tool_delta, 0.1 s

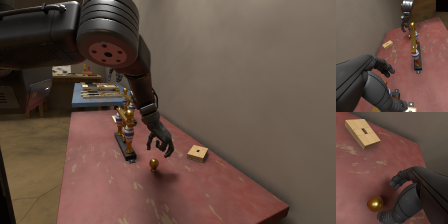R -16 301 558, -20 98 4, 96 20 -19, 54, tips 12 6 104, 20 73 105, 5 72 105, -8 34 56, -18 33 50. L -323 109 1050, -15 96 -25, -85 0 52, 58, tips 12 -4 104, 20 -74 105, 5 -74 105, -8 -34 56, -18 -33 50. Camera 386, 2 27 96, 100 -7 0

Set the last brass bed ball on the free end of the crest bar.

R501501519500500499501t500500500i500500500m500500500r500500500l500500499 L500500500500500500501t500500500i500500500m499500500r500500499l500501500
